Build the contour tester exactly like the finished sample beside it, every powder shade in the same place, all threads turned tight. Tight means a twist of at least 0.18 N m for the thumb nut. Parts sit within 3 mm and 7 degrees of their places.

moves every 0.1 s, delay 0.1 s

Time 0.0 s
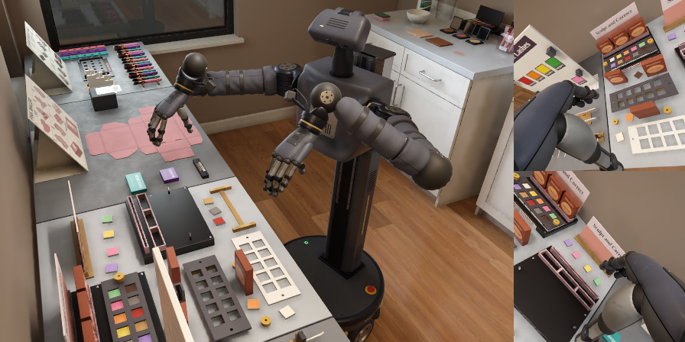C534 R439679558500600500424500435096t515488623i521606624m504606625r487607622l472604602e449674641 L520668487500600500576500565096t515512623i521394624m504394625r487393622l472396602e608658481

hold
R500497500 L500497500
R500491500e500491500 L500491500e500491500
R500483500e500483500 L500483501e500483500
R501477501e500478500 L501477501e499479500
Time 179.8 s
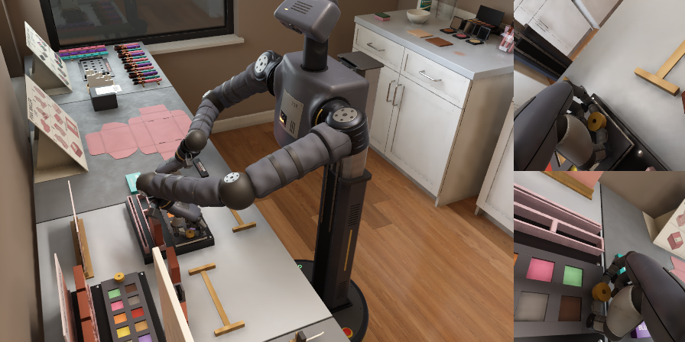C534 R427745576500600500400500498012t517529606i518565607m506545563r490543556l478541551e462699658 L452745518500600500400500491011t518471606i518435607m506455563r490457556l478458551e491675482

R500500500500492500500t500498500i500502500r500499500 L500500500500492500500t500502500i500499500r501501500
R500500499501486500500t499497500i499503500 L500500499500486500500t500503500i500497500
R499500499501473500500t499497500i499503500 L500500500500473500500t499503500i499497499
R499500500500458500500i500502500m500500501r500500501 L499501500500458500500
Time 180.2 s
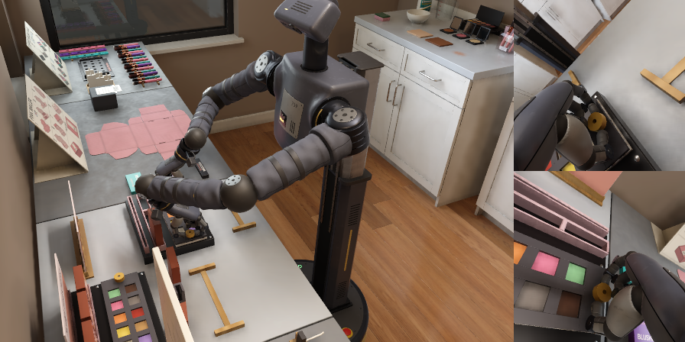C534 R427745576500600500401500486015t517527606i517568607m506545563r490542556l478541551e462697660 L452745517500600500402500480015t518473606i518433608m506455563r491458556l478458551e492675480

R500500500499450499500t500498500i500501500m500499505r500499504l501498503 L499500499500450500500t500502500m500501502r500501502l500501501e525507467
R501500499499449499500m500498507l500498505e492460520 L500499499500450501500t500501500i500499500m500501505r499501504l500501503
R500499499499454500500m500499507r500499506l500500504e485458509 L500500499501454501500m500500506l501502506
R499499500499462500500m500500505l500500502e484464501 L500500498501461500500m500500506r500501506
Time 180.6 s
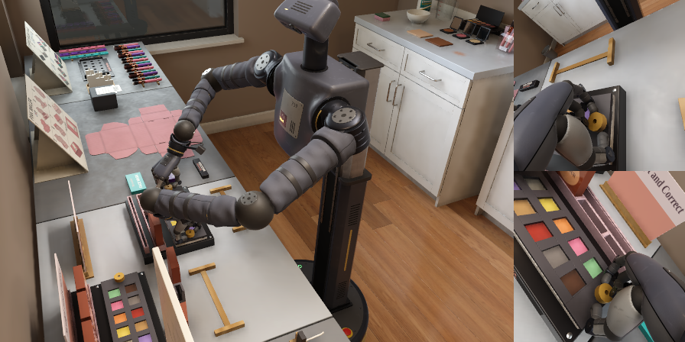C534 R427746576500600501440501420018t517524606i517570607m506544569r490541560l478539555e461683671 L452745517500600499445499417018t517476606i517430607m506456567r490459559l478459553e501679468

R498499501499467500500m500500503r500500504l500500502e485471496 L500500499501467500500m500500505r500501505l500500502
R498500501500469500500m500500502r500500502e486479492 L499500500500469501500m500501504r500501504l500500502
R499500501500469500500m500500502r500500502l500500502 L500500500500468501500m500501503
R500500499500468500500r500500501 L501500499501468500500r500500502
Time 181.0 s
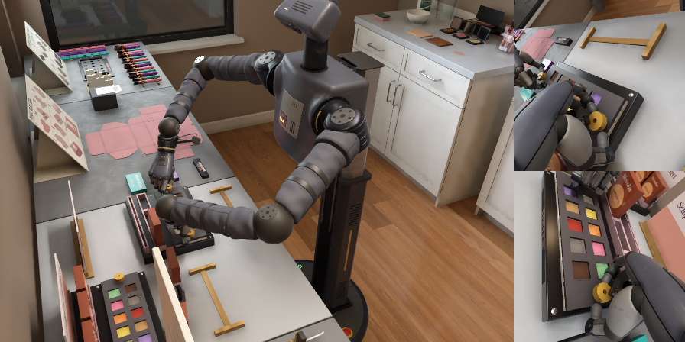C534 R426745576500600501487501401018t517524606i517570607m506543573r490540565l478540557e454670670 L451745517500600499494499400018t517476606i517430607m506456573r490460565l478460557e512680457

R501500498500467499500l501500501 L500500499501468500500l500500502e519495484
R501500498500465499500 L500500498500466500500
R501500499499464500500 L500500498499464500500l501500501
R501500499499463500500 L501501500500464500500e518506492
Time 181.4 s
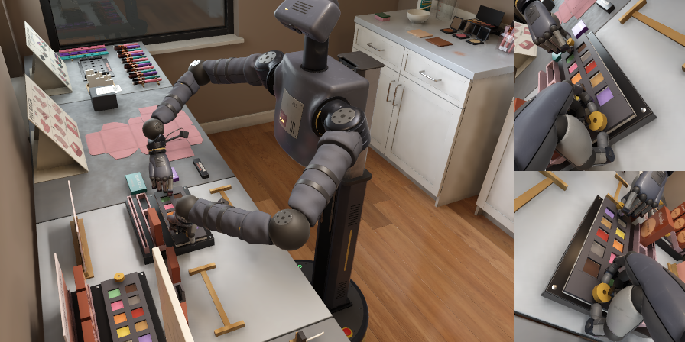C534 R426745575500600500537500407018t517524606i517570607m506543574r490540566l479540559e450672663 L451745516500600499544499410018t517476606i517430607m506457574r490460566l478461559e521678450

R501500500500462500500 L502501501501463500500e523526499
R501500499501461500500 L502500500500461500500e525541508
R500500499501459500500 L501500499500459500500e523547516
R500500499500455500500e485499460 L500501498500454500500
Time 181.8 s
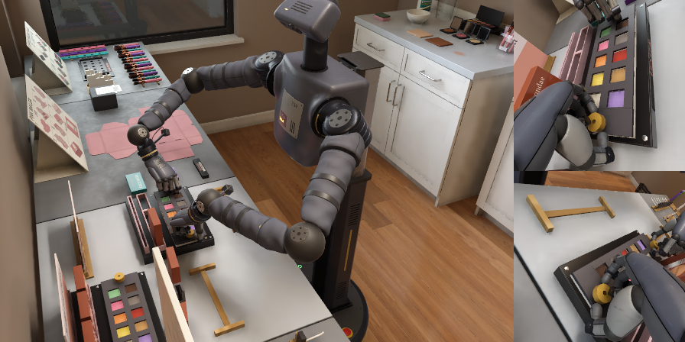C534 R427745575500600500583500444018t517524606i517570607m506543574r490540566l479540559e444675651 L452745517500600500585500448018t517476606i517430607m506457574r490460566l479461559e530687449

R501500500500451501500 L500501498499449500500
R501501501501448501500l500499501 L500500499499447500500
R501501501501451500500e492496464 L501500500499450500500
R500500500501469500500 L501500500499468500500
